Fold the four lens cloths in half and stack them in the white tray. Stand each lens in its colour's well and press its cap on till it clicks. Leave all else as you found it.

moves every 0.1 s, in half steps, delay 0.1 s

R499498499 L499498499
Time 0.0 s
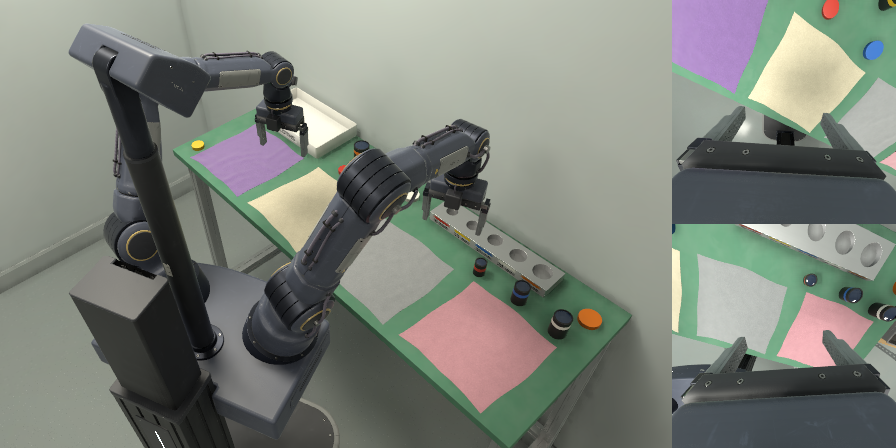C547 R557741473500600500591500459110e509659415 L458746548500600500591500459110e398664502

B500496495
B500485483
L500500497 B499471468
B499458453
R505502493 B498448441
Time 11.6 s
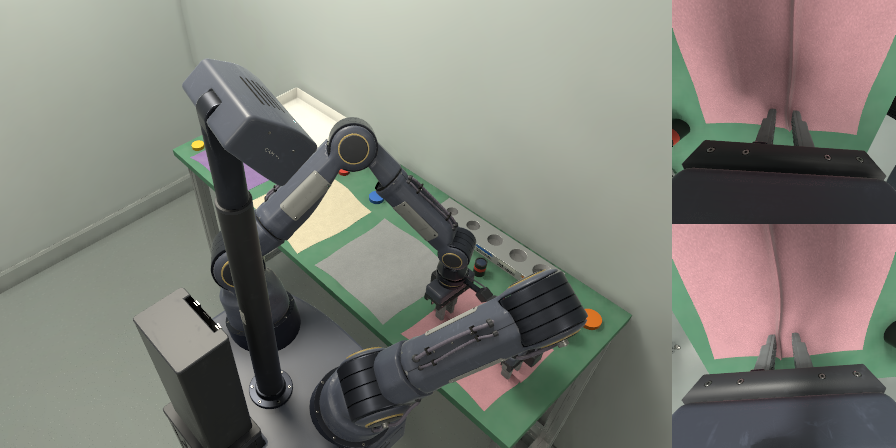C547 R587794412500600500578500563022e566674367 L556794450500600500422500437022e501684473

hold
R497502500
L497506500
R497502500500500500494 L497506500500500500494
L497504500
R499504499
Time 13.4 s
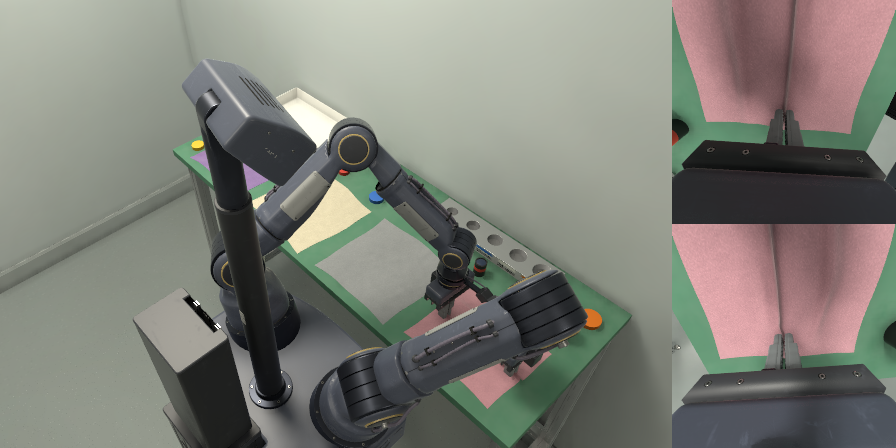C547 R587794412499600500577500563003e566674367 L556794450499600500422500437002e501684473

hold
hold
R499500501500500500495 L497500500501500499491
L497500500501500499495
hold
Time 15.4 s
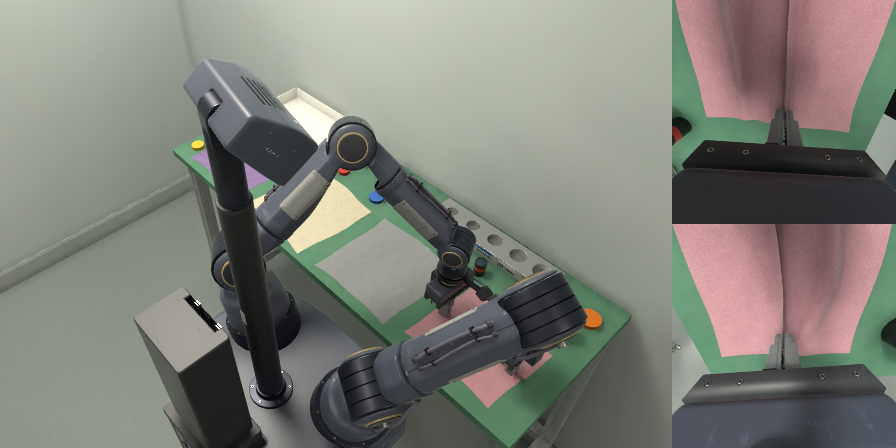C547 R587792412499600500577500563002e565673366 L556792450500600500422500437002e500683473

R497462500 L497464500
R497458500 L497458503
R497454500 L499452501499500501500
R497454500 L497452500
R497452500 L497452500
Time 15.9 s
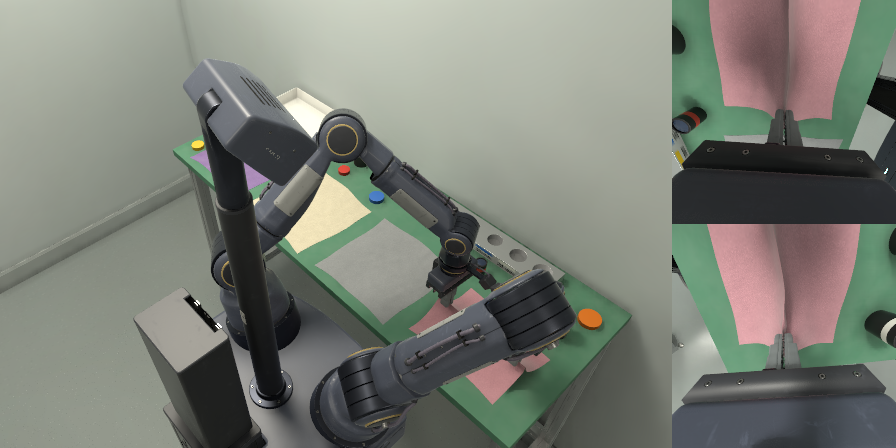C547 R587781411499600500577500563002e558668362 L556780450500600500422500437002e495678473

R497452500499500499500 L497452500
R497452500 L497454500
R497450503 L496452501500498500500
R497452505500498500500 L493452501
R497454505500496500500 L493454501501496501500
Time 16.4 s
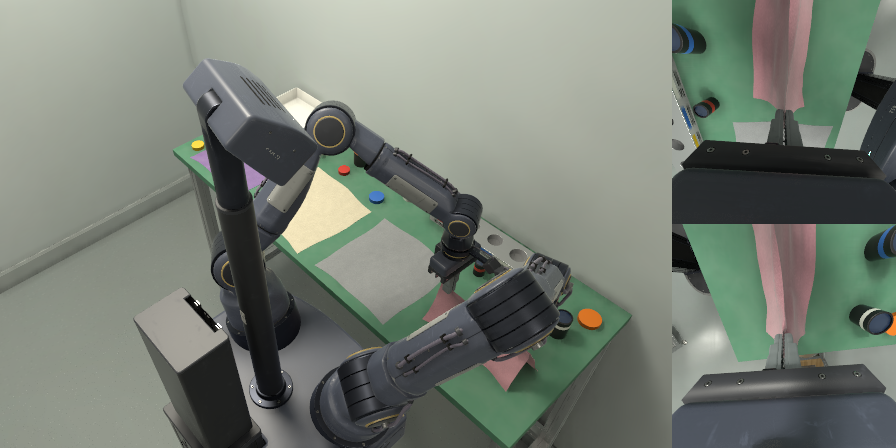C547 R587769412500600500577500563002e552665359 L556769450500600500423500437002e491674473

R497454505500496500500 L493454501501496501500
R498452507501496499500 L493452501500494500500
R497452508500494500500 L490454501
R497456505500494500500 L490456501500496500500
R497462505500496500500 L491462502500496500500
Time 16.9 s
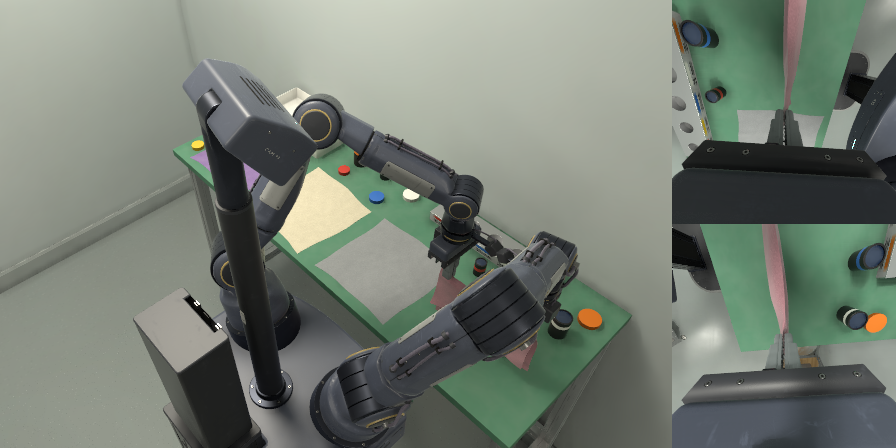C547 R587756414500600500574500567002e546662357 L554756450499600500426499433002e484669472

R497468505500498500500 L493468501500496500500
R497476505500498500500 L493478501500496500500
R497486503500498500500 L494486500
L496492501
R497496500 L497496500
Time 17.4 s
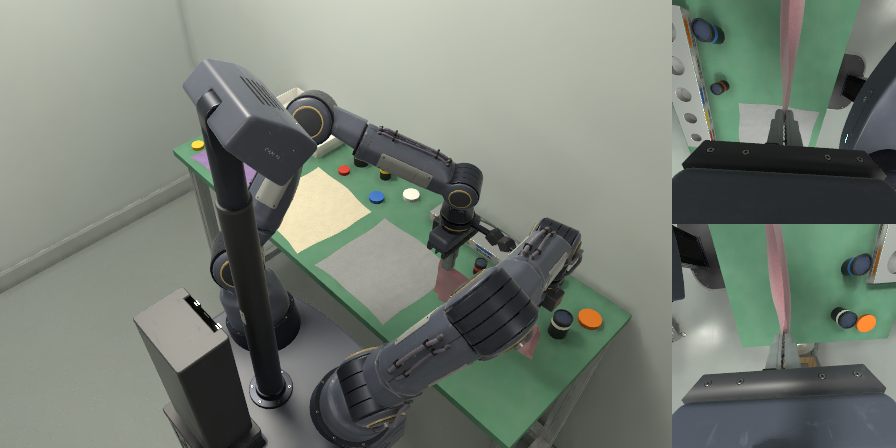C547 R587751415500600500573500568002e544661357 L553751451499600500427500431002e482668472

hold
hold
hold
hold
hold
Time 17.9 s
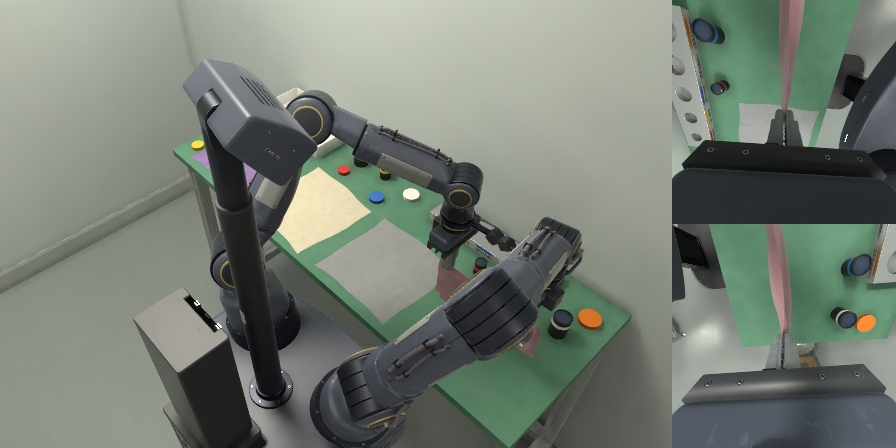C547 R587751415500600500573500568002e544661356 L553751451499600500427499431002e482668472

hold
hold
hold
hold
hold
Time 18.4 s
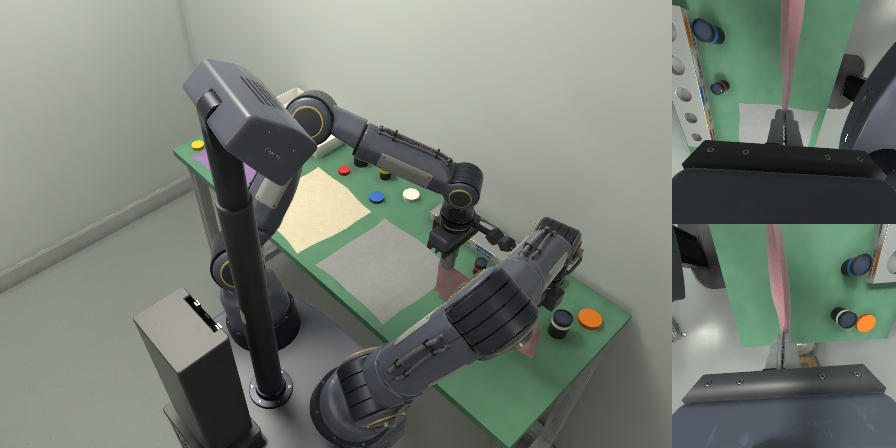C547 R587751415500600500573500568002e544661356 L553751451499600500427499431002e482668472

hold
hold
hold
hold
hold
hold
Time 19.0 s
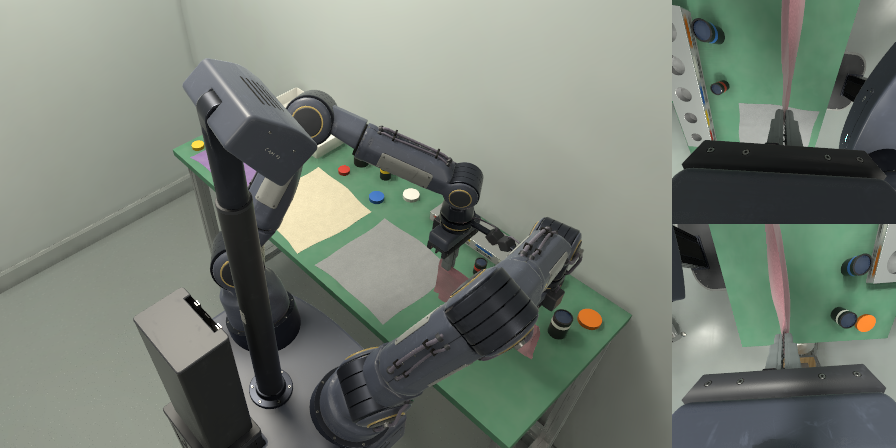C547 R587751415500600500573500568002e544661356 L553751451499600500427499431002e482668472

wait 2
B500501500
B500506500
B500513500
B500521499
B500528499
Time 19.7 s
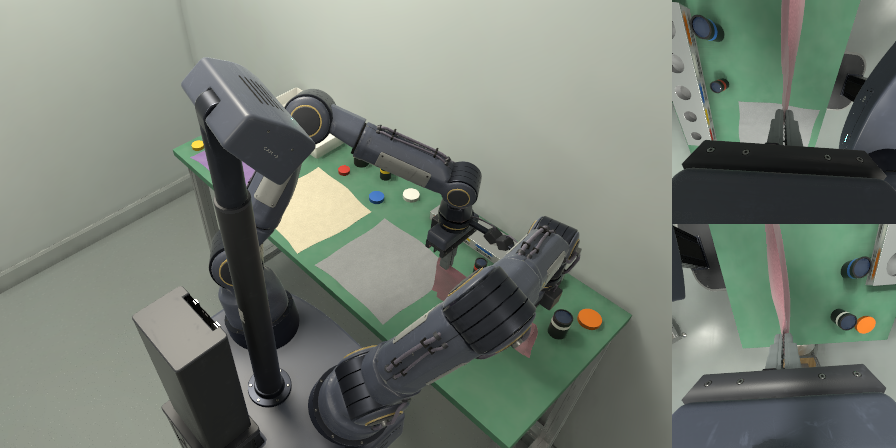C547 R585751417500600500573500568002e540661360 L551751453499600500427500431002e478667476

B501535499
B501542499
B501548499
B500554499
B501559499
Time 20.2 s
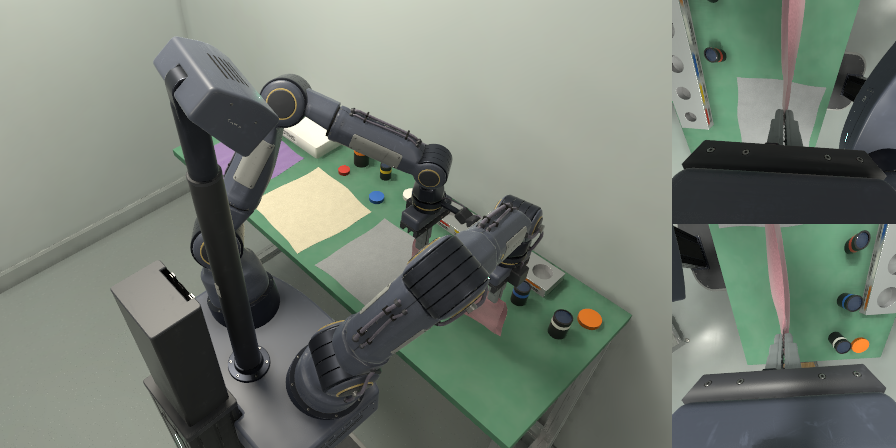C547 R572751431500600500573500568002e529661373 L539751467499600500427499432002e467667489

B501564499
B501566499
B501569499
B501571499
B501574498
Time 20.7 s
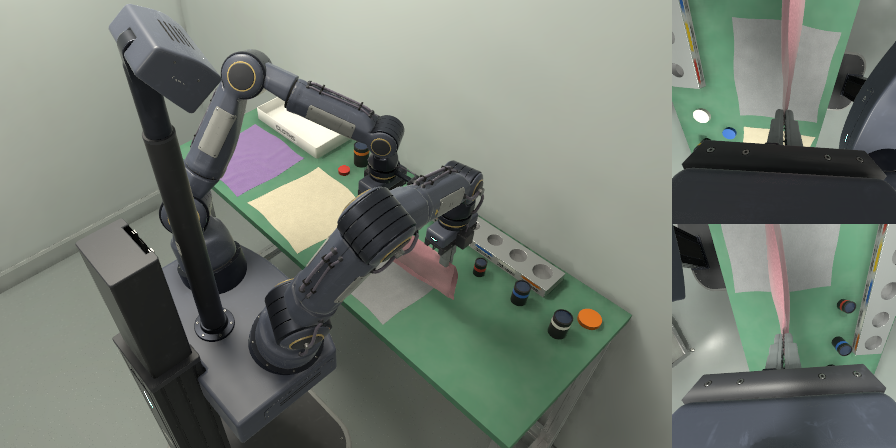C547 R550751456500600500573500568002e506661398 L516751492499600500427499432002e445668514

B501574498
B501574498
B501571499
B501572499
B501567499
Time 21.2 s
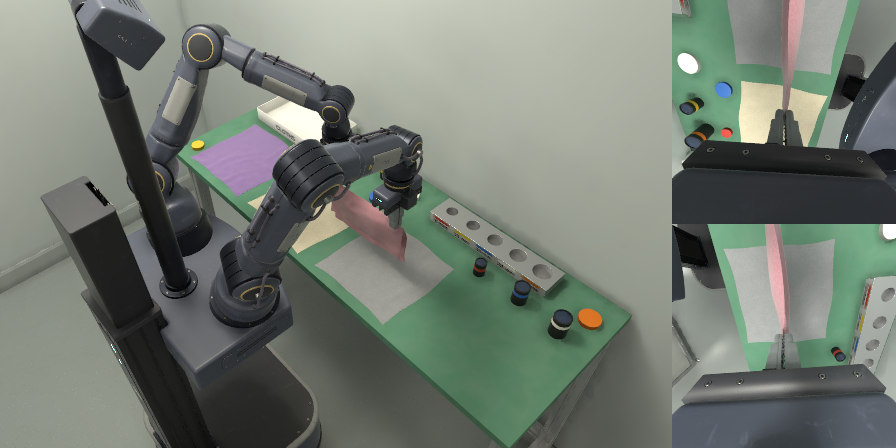C547 R524751484500600500574500567002e480661427 L491751521499600500426499433002e420668543

B501565498
B501560498
B501557499
B500551500
B500544499
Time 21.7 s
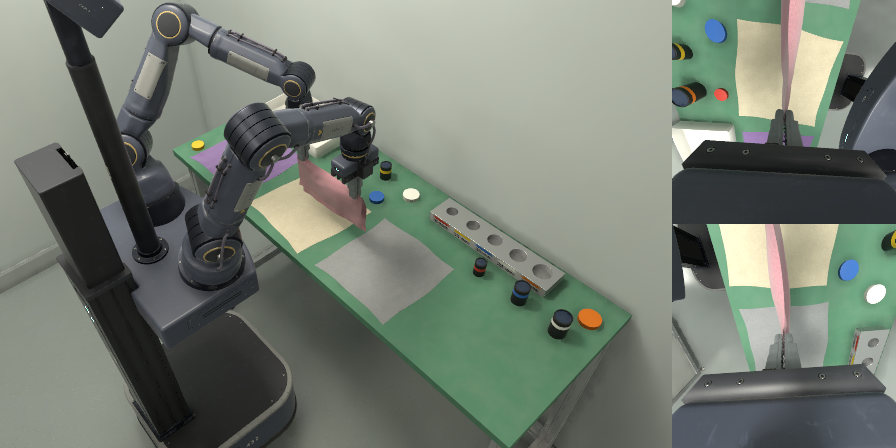C547 R500750512500600500574500567002e454661456 L467751548499600500426499433002e394668573

B501537499
B501532499
B500525500
B500517500
B500510500
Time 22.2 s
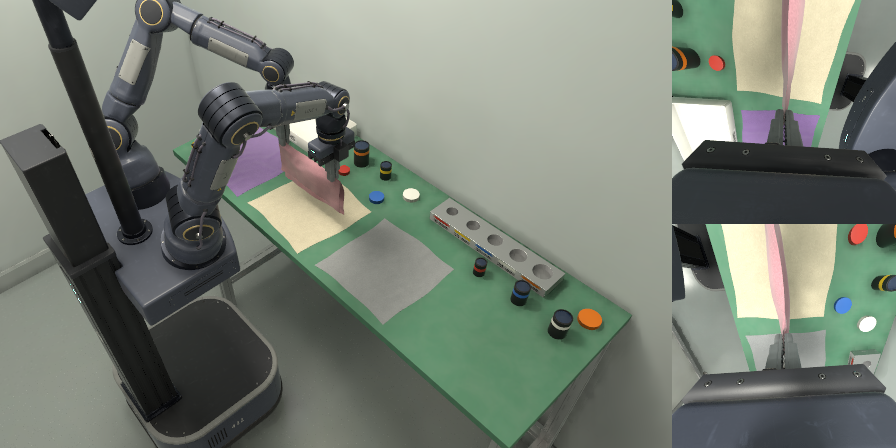C547 R489750524500600500574500567002e445661466 L456751561499600500426499433002e386668583

hold
hold
hold
hold
hold
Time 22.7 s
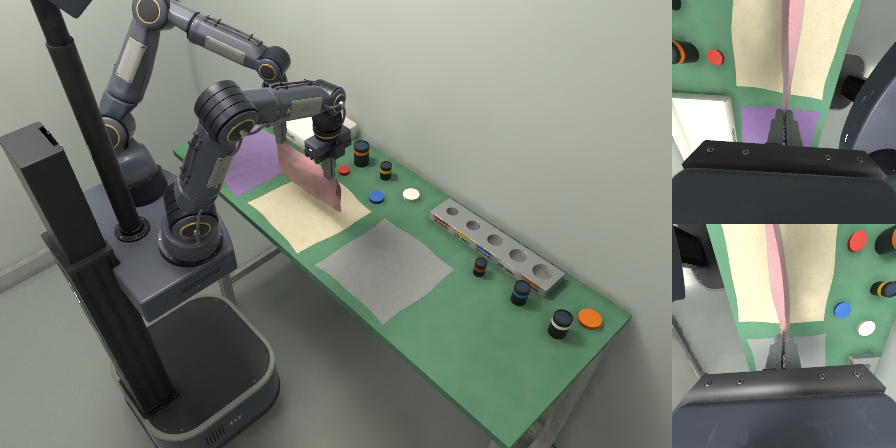C547 R488751525500600500574500567002e443661468 L455751562499600500426499433002e384668585

hold
R496498504 L496498504
R492498510 L492498510
R489496518501500499500 L489498518501500499500
R487496522 L487496522
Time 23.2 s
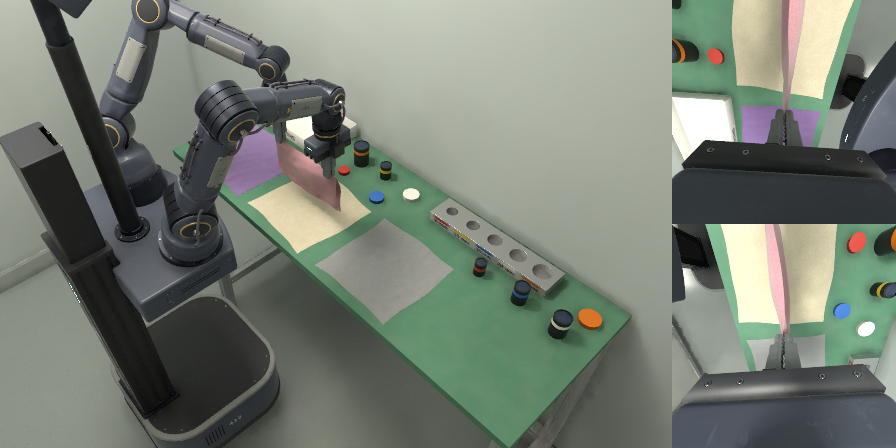C547 R487750527500600500574500567002e444661469 L454751563499600500426500433002e383667586

R484496527501500499500 L483494526501500499500
R481494533503498497500 L481494533503500497500
R478492541 L478496541503498497500
R476494545502500496500 L476494545502498496500
R475494552502500496500 L473494551502500496500
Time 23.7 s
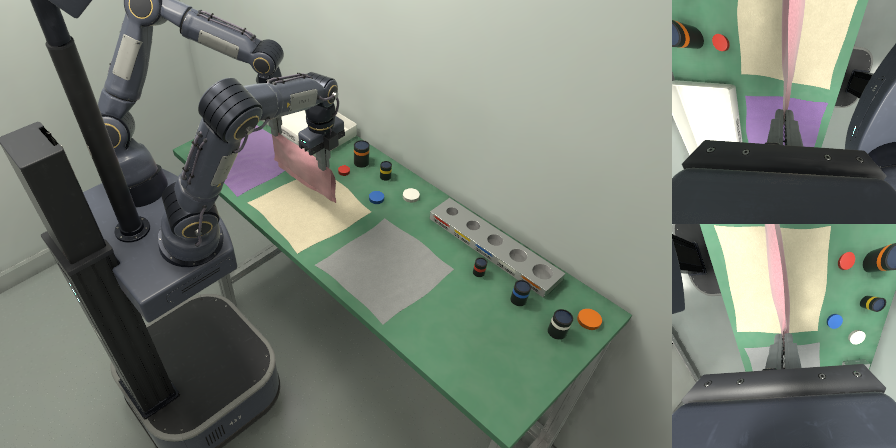C547 R483749535502600502574497567002e446661472 L450750572502600502426502433002e376665589

R471492558504498496500 L470492556503500497500
R471492561504498496500 L470492559504498496500
R470492562504500496500 L468492563504498496500
R470492562504500496500 L467492562504500496500
R470492562504498496500 L468492561504500496500
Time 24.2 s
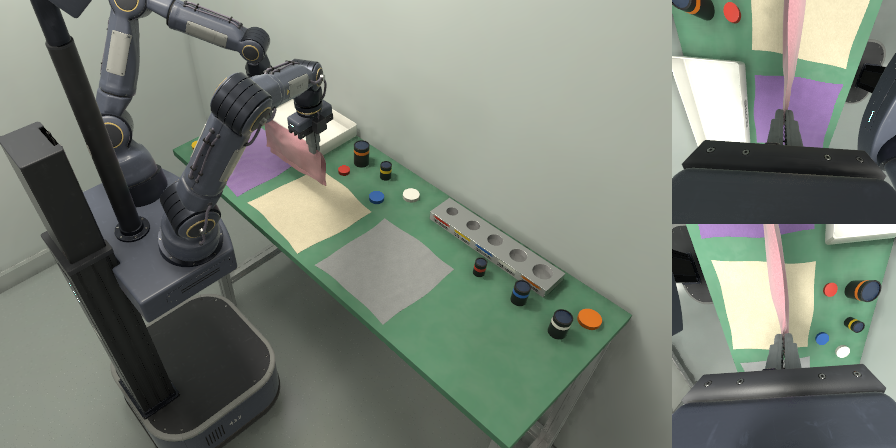C547 R477748550505600505574493567002e450663477 L443748586505600505427507432002e367663592

R470492562504498496500 L470492562504500496500
R470492562 L470492562504498496500
R471492564504500496500 L471492561504498496500
R474492561506500495500 L474492561504500496500
R481494563506498495500 L481494563506500495500
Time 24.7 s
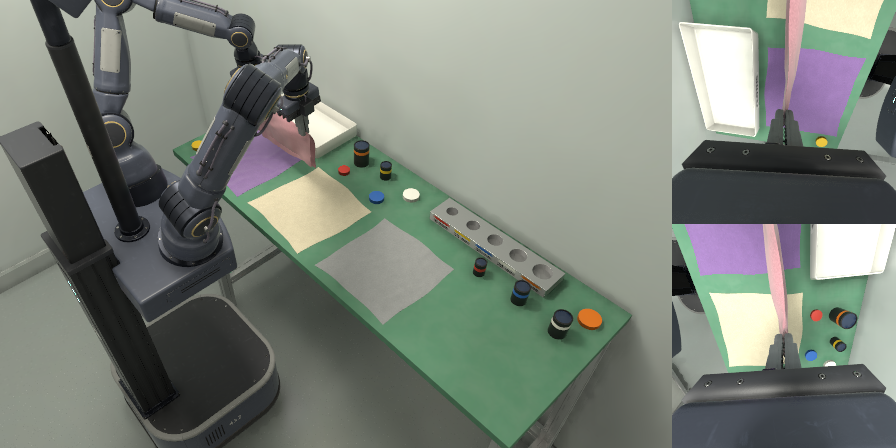C547 R470746567508599508573489568002e453665488 L436746603509599508428512432002e357661595

R491496565507498493500 L490496563507498493500
R502498565508500490500 L501496567508498490500
R509498567509500489500 L508496568509500489500
R512498570510500491500 L513498569510500491500
R515498567510500491500 L516500566510500491500
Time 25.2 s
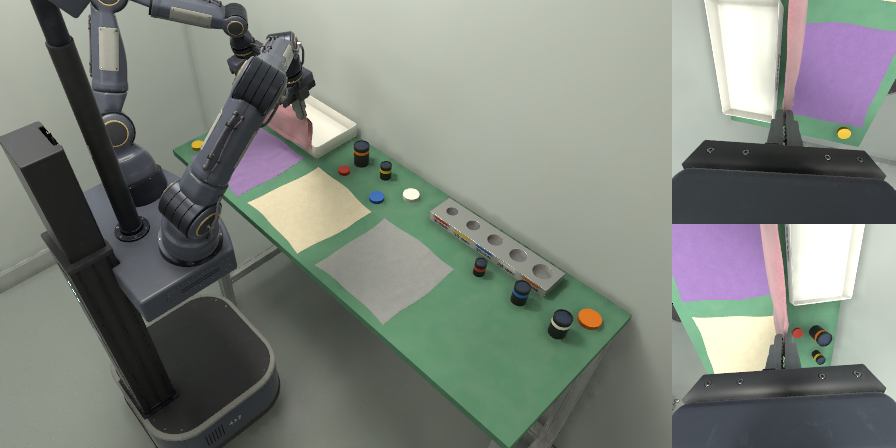C547 R469746587516598515571478567002e455669504 L435745623516598515429522433002e354662598

R516498566510500491500 L516500566509500489500
R515498567512500489500 L515498567509500489500
R516498569511500488500 L516498569512500489500
R518500565509500489500 L516498566512500489500
R522502563510500491500 L522502563510500491500
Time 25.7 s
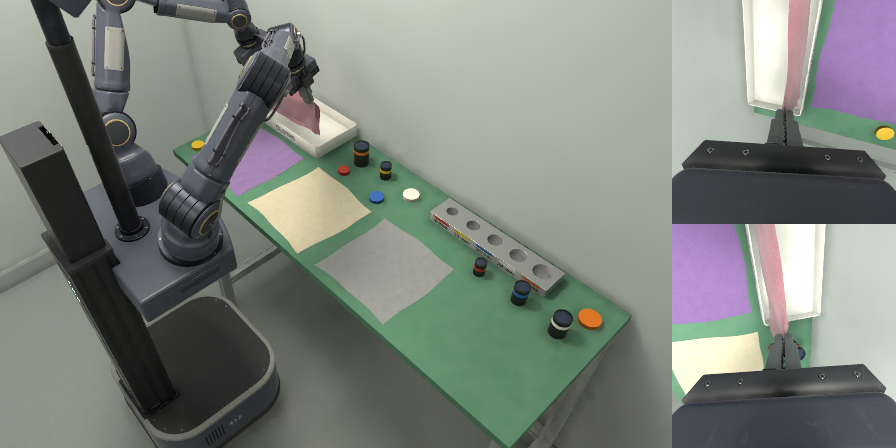C547 R473745605525594523568466565002e455674516 L440746641525594523432534436002e356665602

R531506558510500491500 L529506560509500492500
R540510553509500489500e511532539 L538512552508500490500
R546514548508500490500 L544514546509500489500
R547516544509500492500 L547514544509500492500
R545516541509500492500 L545516541507500493500
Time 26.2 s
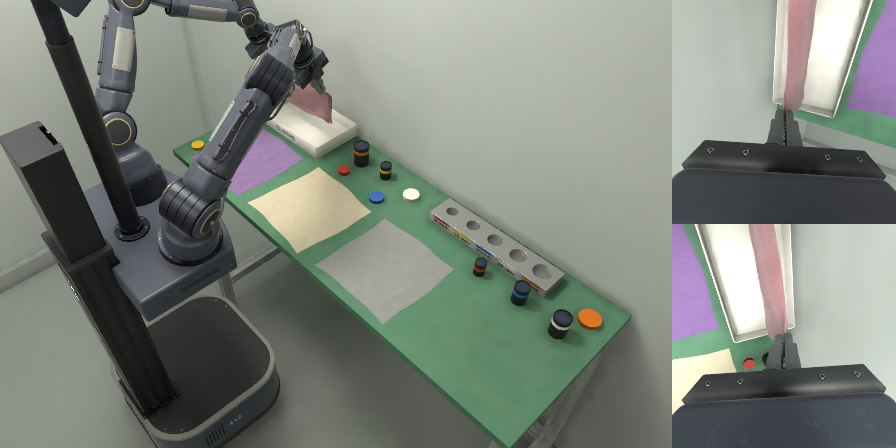C547 R482748619531590529566457562002e457680525 L448748655532590529434543438002e362670607

R537518532507500493500 L538518533507500493500
R528522526506500495500 L531522526506500495500
R523522517 L522522518504500496500
R518524514503500497500 L515524514
R510524508 L510524508
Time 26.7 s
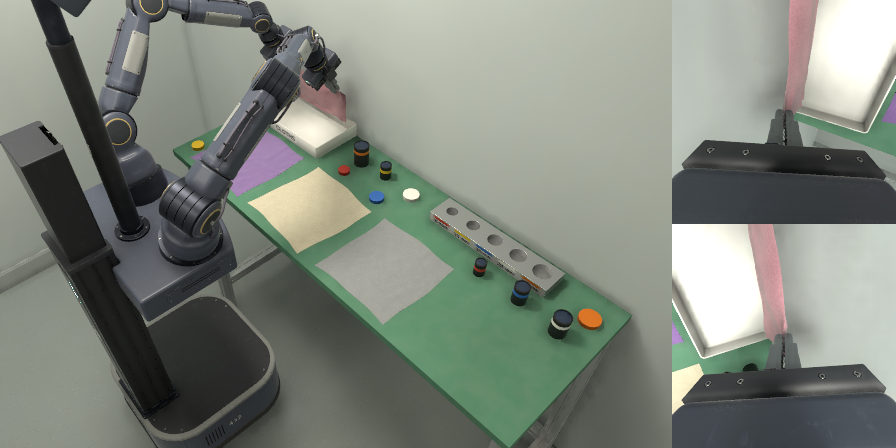C547 R492754628536587534563451560002e459688532 L458755664536587534436549441002e371677612

R503522503 L504522502
R501516499 L501518499
R500512497 L499510499
L499504499
R499502499
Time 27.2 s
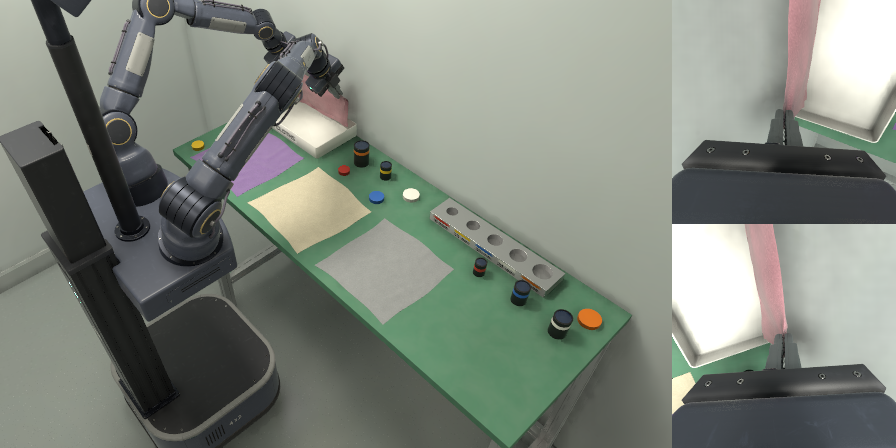C547 R493760629536587534563450559002e459690533 L459760665536587534437550441002e373679613

hold
hold
hold
hold
R499498496 L500498497
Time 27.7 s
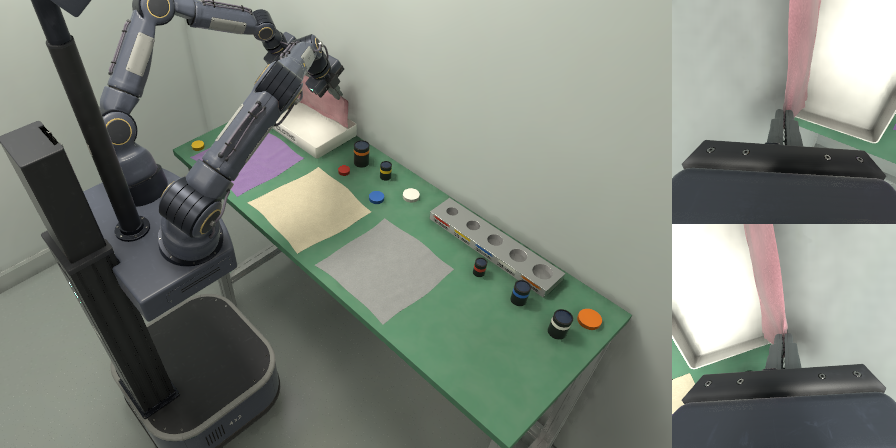C547 R493760629536587534563450559002e459690534 L459760665536587534437550441002e373679613

R500498494 L499498496
L499498496
hold
hold
hold
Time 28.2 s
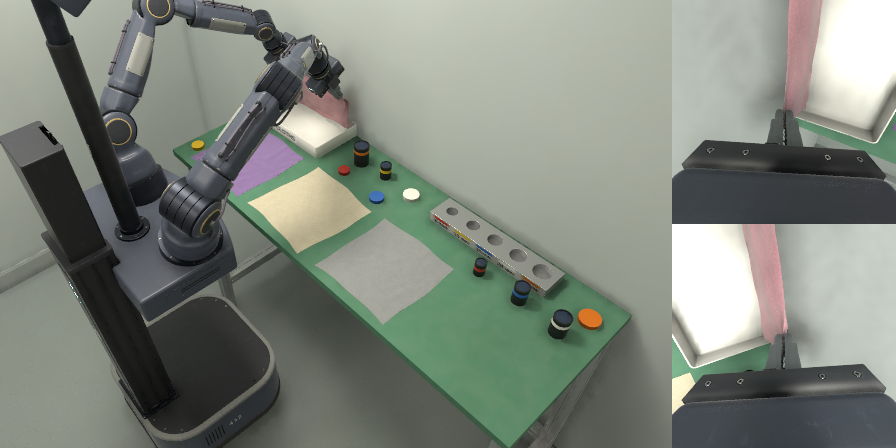C547 R493760629536587534563450559002e460690533 L459760665536587534437550441002e373679613

hold
hold
R499500499 L500500497
R497502497 L499502496500500497500
R499506496 L499506496
R497510494 L497510497
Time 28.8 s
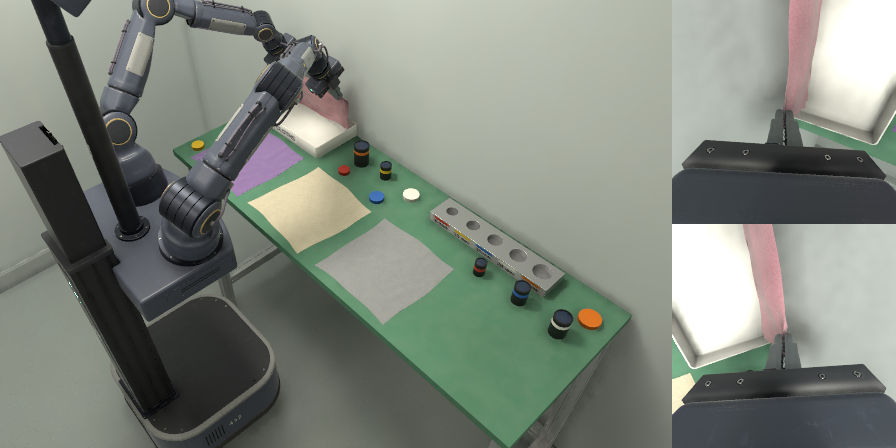C547 R493761629536587534563450559002e460690533 L459761665537586534437550441002e372679613

R497514494 L496514496
R496518496 L495516494
R493520493 L493518493
R491520490 L492520491
R489518488499500501500 L488520487499500501500
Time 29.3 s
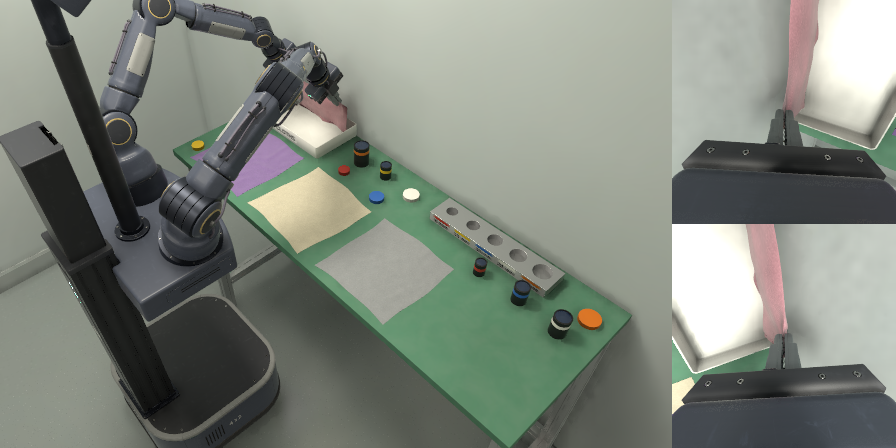C547 R492765628536587534563450559002e460690533 L458765664537586534437550441002e373679613

R487518485 L487520485
R485520484497500503500 L485520484499500501500
R484518485 L485518484499500501500
R484518485499500501500 L484516485497500503500
R484518485497500503500 L484518485497500503500
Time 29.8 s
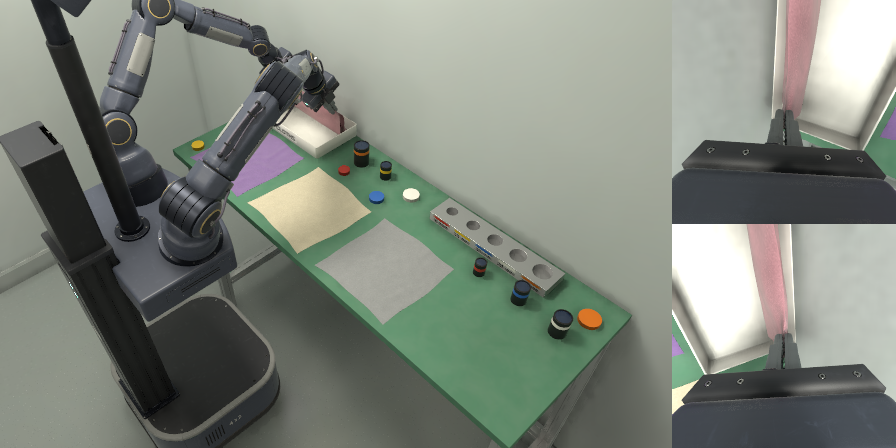C547 R489771625535588533564452560002e460690533 L455771660536587533437549440002e373679613

R484518482 L482518483497500503500
R484518482497500503500 L484518485498500504500
R484518485496500504500 L484518485497500505500
R484520485496500504500 L484520482496500504500
R482520483496500504500 L484518482496500504500
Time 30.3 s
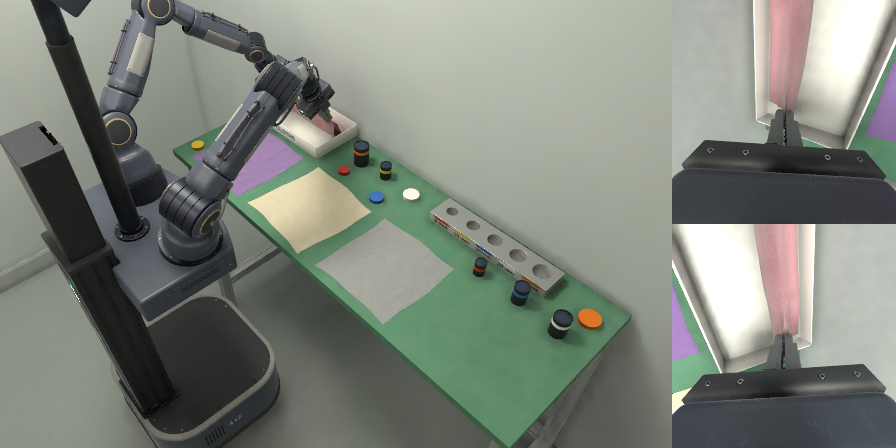C547 R484776621532590530565456562002e460689532 L451776657533590530435544439002e373678613

R484518482497500505500 L482518483496500504500
R484518482497500505500 L482518483496500504500
R482518483496500504500 L482518483496500504500
R482518483494500505500e508512500 L482518483495500507500
R482518483494500505500 L482518483495500507500
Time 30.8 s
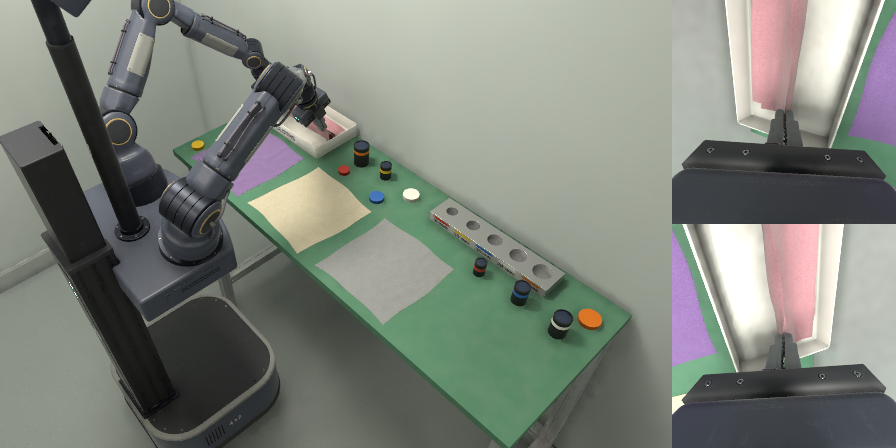C547 R480782617528592526567461563002e460690532 L446782653529592526433539437002e372679613

R485516484495500507500 L484516482494500508500
R482516483494500508500 L482516483493500507500
R484514485493500507500 L487514485494500505500
R486512488494500505500 L488512487496500504500
R491510490496500504500 L491508490496500504500
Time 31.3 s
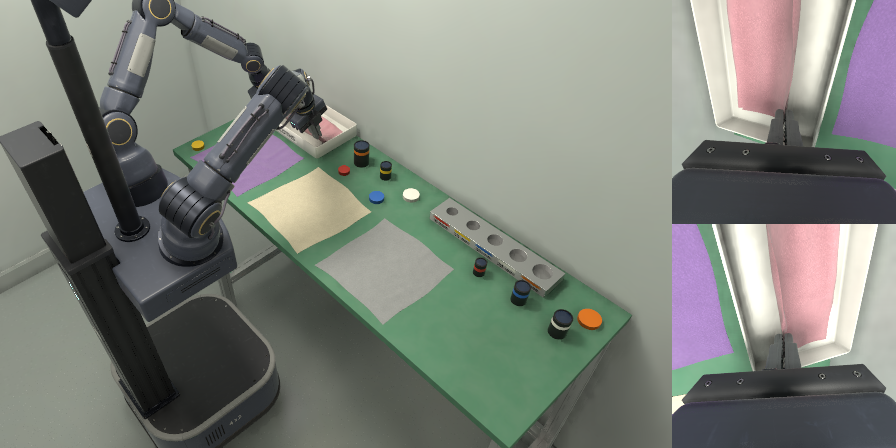C547 R476786613522595521569470565002e462692532 L442786649523595521431531435002e372680615

R491508490497500503500 L492508491496500504500
R493504493497500503500 L493506493
R495502494 L495502494500500503500
L497500497
hold
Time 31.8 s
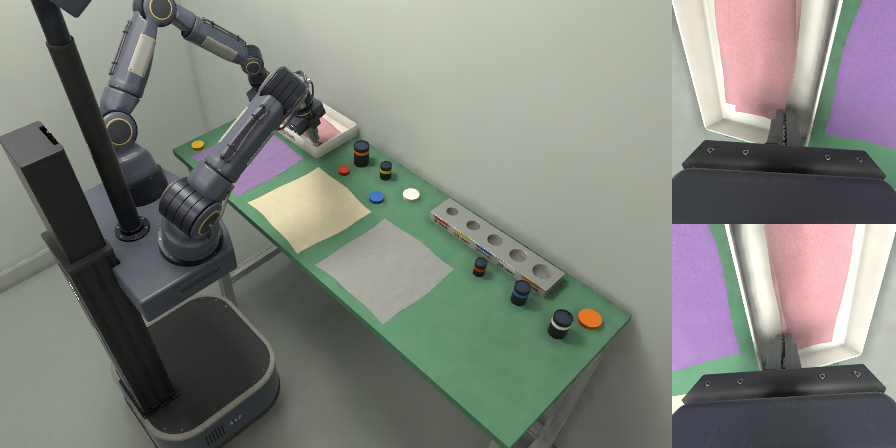C547 R474788612520596518570473566002e462693533 L441788648520596519430528434002e373681615

L499498499
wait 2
R497502497500500503500 L497500497499500501500
R497504497498500504500 L496502496497500503500
R496506496497500505500 L496506496496500504500
R495506494497500505500 L495506494494500505500
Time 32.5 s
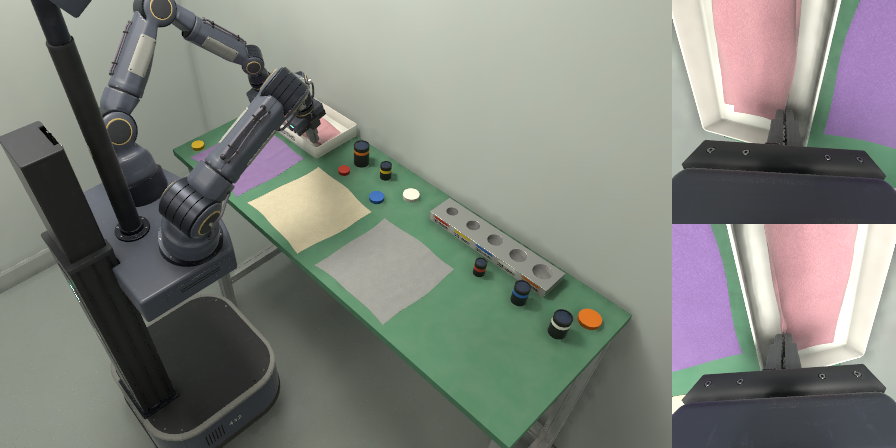C547 R474789612519597518570474566002e463693532 L440789647520596518430527434002e373681615

R496506493496500504500 L495506494494500505500
R497504494496500504514 L495504494497500505515
R497502497497500503512 L497502497500498503512
hold
L499498499500500500500
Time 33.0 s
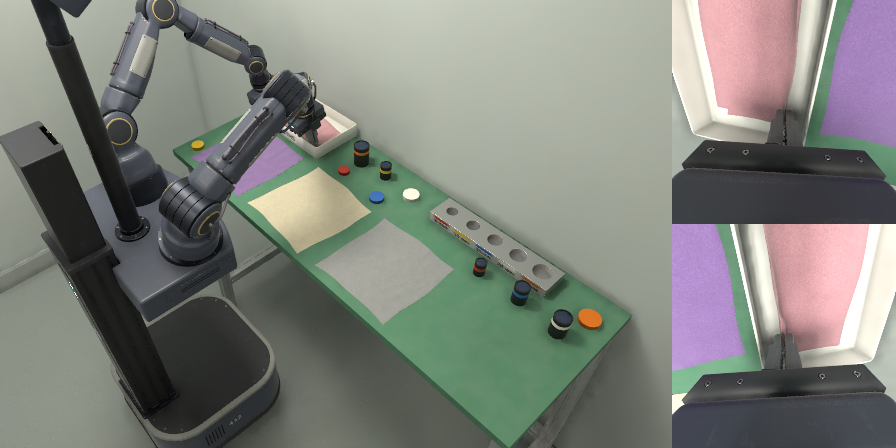C547 R473790611515598514571479567011e464695533 L439790647515598515429521433008e374683616

hold
hold
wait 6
R500494497 L499492496
R500486497 L499486496499500501500
R497478497500500503500 L499476496497500503500
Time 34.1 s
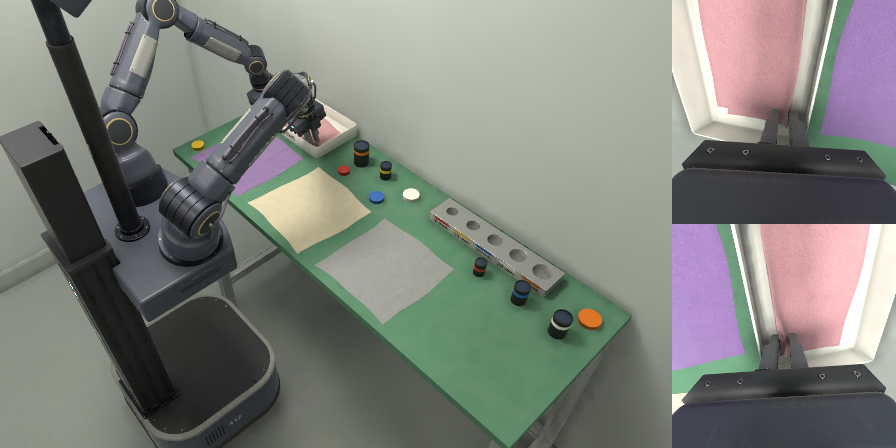C547 R473790611515598514571479567014e464695533 L439790647515598515429521433014e373683616

R497470497498500504500 L499470499497500503500
R496466496496500504500 L497466497497500503500
R496464496496500504500 L496464496496500504500
R495464494496500504500 L495462494496500504500
R496464493496500504500 L495464494496502504500
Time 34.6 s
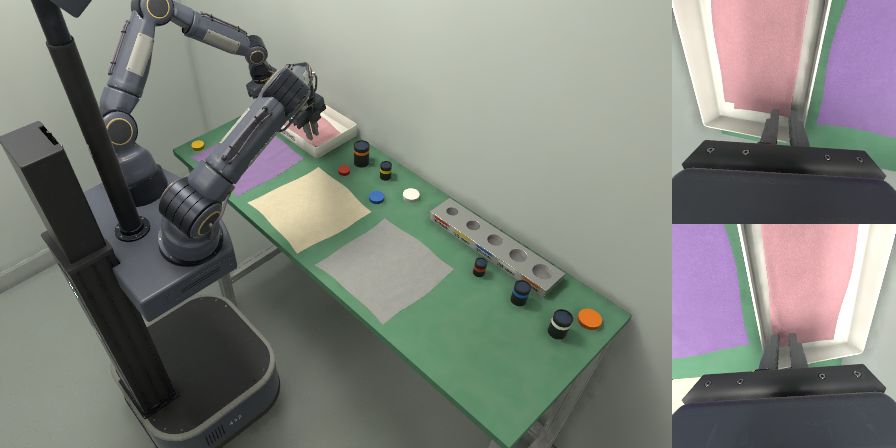C547 R473781610512599512572483568014e463692531 L439781646512599511429516432014e370680615

R495464494496500504500 L495464494496500504500
R495464494496500504500 L495464494497500505500
R495464494497500505500 L495464491497500505500
R493468493497500505500 L495468491496500504500
R495474494497500503500 L496474496496500504500
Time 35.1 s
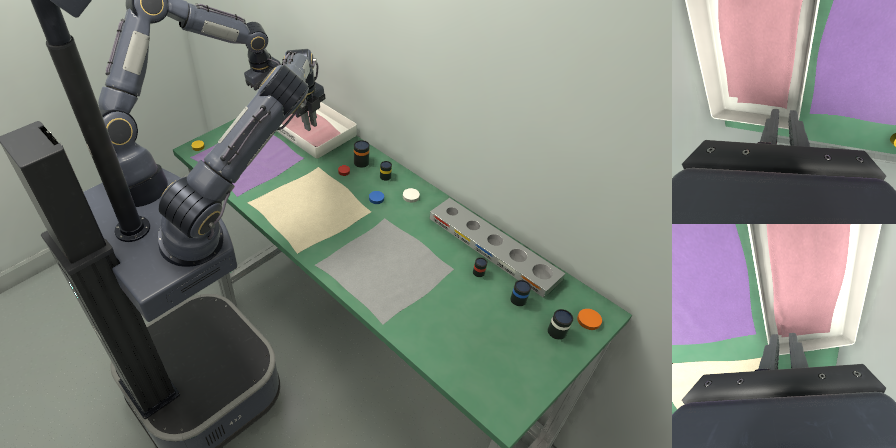C547 R472773609508599508572489568014e463690530 L438773645508599508428511432014e368678614

R496482496 L496484498
R497492497499500501500 L497492497
hold
L500498497
hold
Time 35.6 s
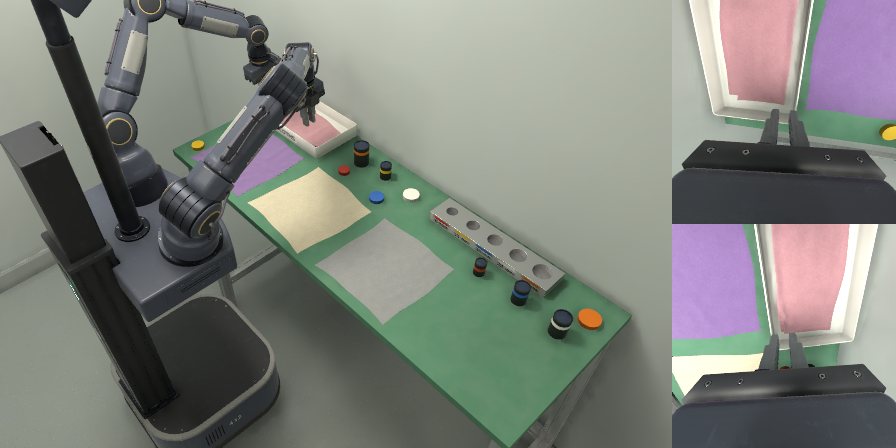C547 R471769608506600506572491568014e462689529 L437769644507600506428509432014e368677613

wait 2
R493498493500500500532 L493498493499500501532
R487498485499500501500 L485500486
R476500476497500503500 L474500477497500503500
R468500470497500503500 L465500470497500503500
R458502462496500504500 L458502462497500505500
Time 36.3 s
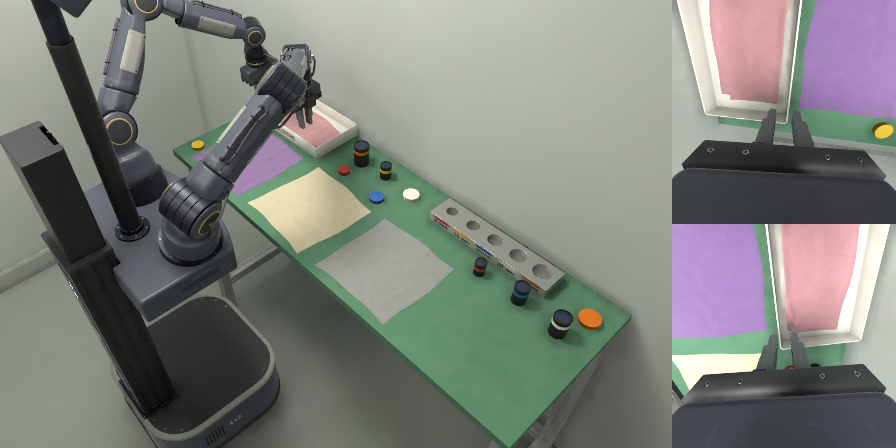C547 R466770604505600505573493569032e462687527 L432770640505600504427506432037e365674612

R450502456494502505500e501484480 L451502458495500507500
R447506453494502505500 L449506455494502505500
R451508455496500504500 L449510455496502504500
R451514455 L449514455
R451518455499500501500 L453518456
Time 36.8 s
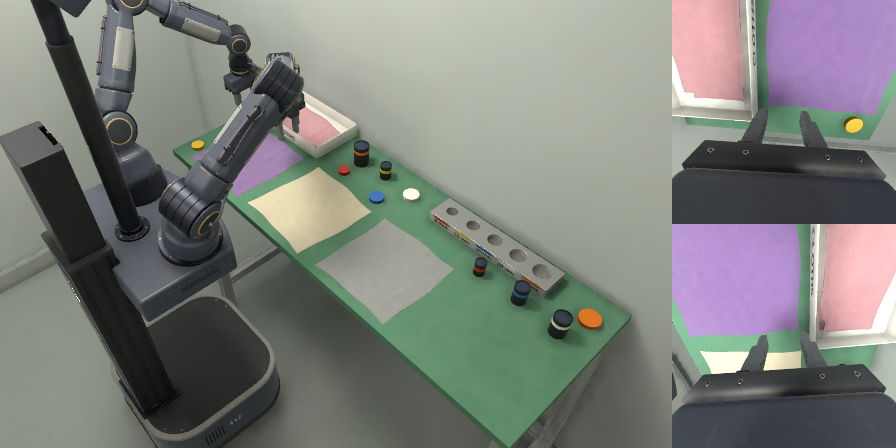C547 R453772593501600501573499568046e461681521 L419772629501600501427501432046e357669608

R454522455499500501500 L454522458499500501500
R456526457 L454526458
R458528460 L457530461
R459532464 L462532464
R469540471 L472538472
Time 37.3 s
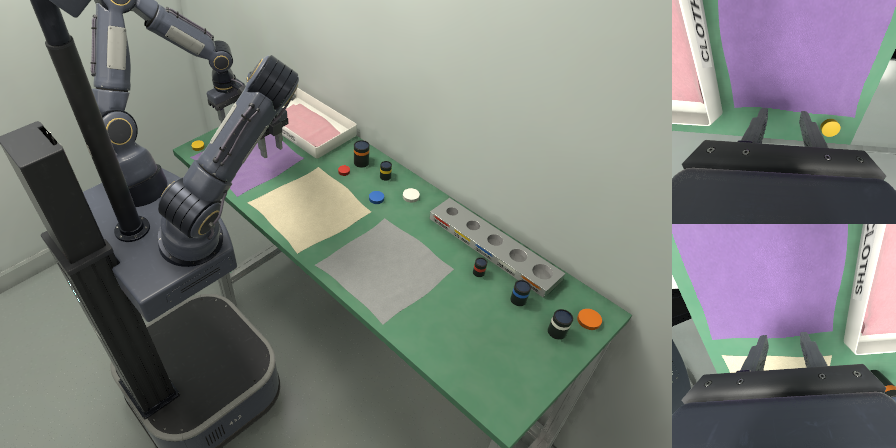C547 R443779583501600500573499568046e459678519 L408779620500600500426500432046e353667606

R478546479 L480544481
R489548488 L489546488
R496542496 L495542494
R497532497 L497532497
R499520499 L500520497
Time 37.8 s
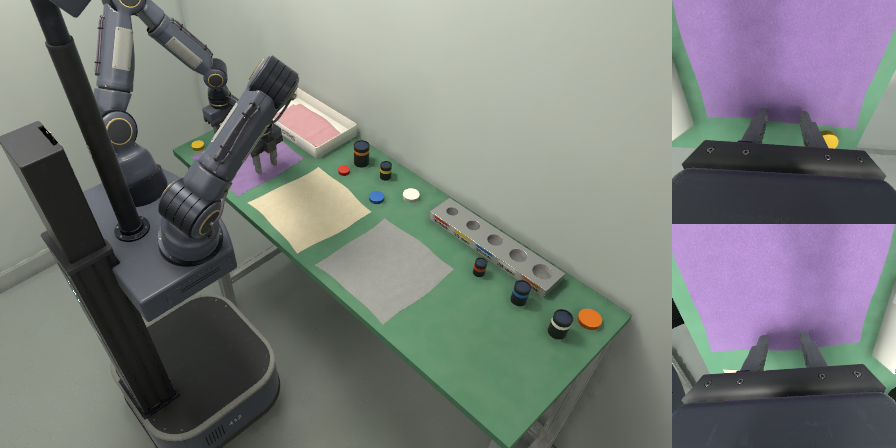C547 R439790580501600500573500568046e459681523 L405791616500600500427500432046e357669608

L500510497
L499502499
R500498497
hold
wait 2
R499502499 L499500499
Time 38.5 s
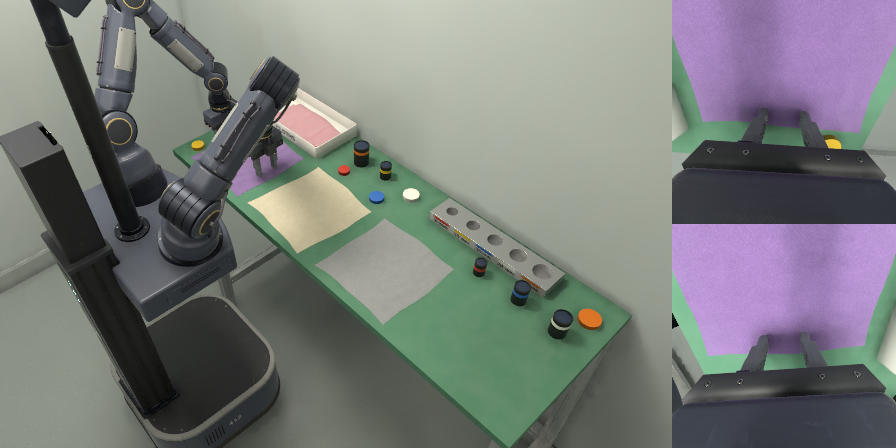C547 R439792580501600500573500568046e459682525 L405793616500600500426500432046e359670609

R499506499 L499506499
R499510499 L500510497
R500512497 L500510497
R499510496 L500508497
R499510496
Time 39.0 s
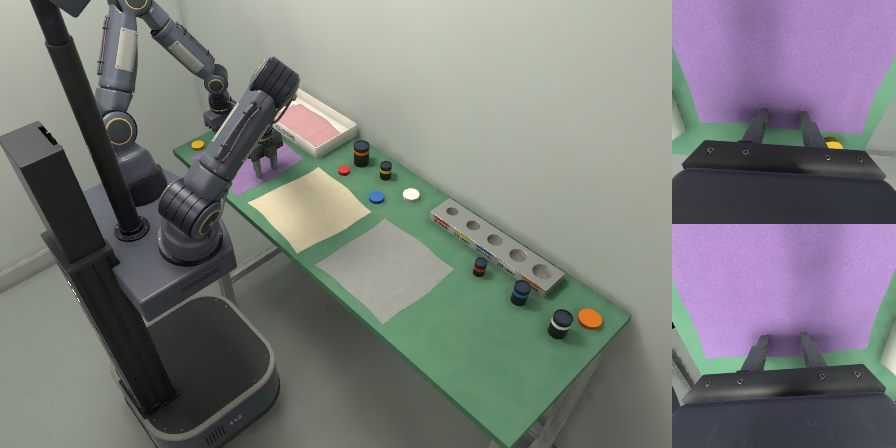C547 R439794580500600500573500568046e459683526 L405794616500600500427500432046e360671610

R500508497 L500506497
R500506497 L500504497
L500504497500500500500
R499504496
L500502497
R500504497500500500500
hold
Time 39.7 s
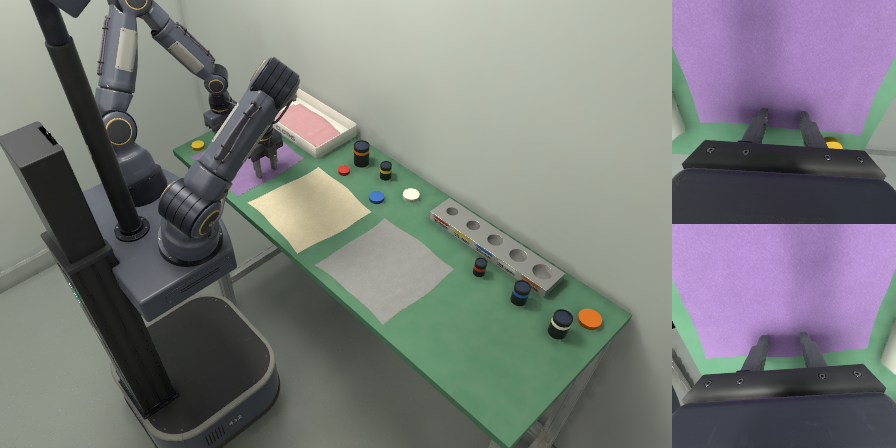C547 R439794580500600500573500568046e459683526 L405794616500600500427500432046e360671610

hold
R500502497500500500490 L500502497500500500490
R499504496500500500490 L500504497500500500490
R500504497500500500490 L500504497500500500490
hold
hold
